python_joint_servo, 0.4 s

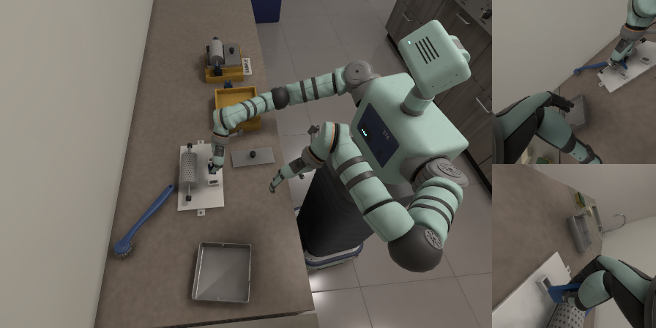R joints 62 28 -30 67 90 -82 -31, 629 -101 98, 38 -7 -92, 19 98 0, 4, tips 12 28 104, 14 45 106, 3 46 105. L joints 104 58 -71 120 115 -114 129, 426 101 258, 0 1 -100, -99 -14 0, 81, tips 13 10 103, 18 -89 104, 3 -89 105. Torso joints 378. Base. Camera 630 440 950, -12 -53 -84, -97 24 -1
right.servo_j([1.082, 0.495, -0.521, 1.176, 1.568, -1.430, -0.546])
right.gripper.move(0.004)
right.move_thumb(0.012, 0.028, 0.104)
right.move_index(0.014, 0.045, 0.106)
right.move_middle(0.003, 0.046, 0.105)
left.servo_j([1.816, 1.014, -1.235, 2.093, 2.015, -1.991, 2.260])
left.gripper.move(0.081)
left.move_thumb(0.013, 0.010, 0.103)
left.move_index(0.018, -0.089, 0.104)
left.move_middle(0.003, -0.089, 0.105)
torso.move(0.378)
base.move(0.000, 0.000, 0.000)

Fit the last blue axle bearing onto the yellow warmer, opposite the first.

right.servo_j([1.050, 0.676, -0.453, 1.377, 1.739, -1.588, -0.437])
right.gripper.move(0.000)
right.move_thumb(0.015, 0.047, 0.097)
right.move_index(0.016, 0.030, 0.100)
right.move_middle(0.003, 0.041, 0.102)
left.servo_j([1.818, 1.013, -1.236, 2.093, 2.017, -1.992, 2.261])
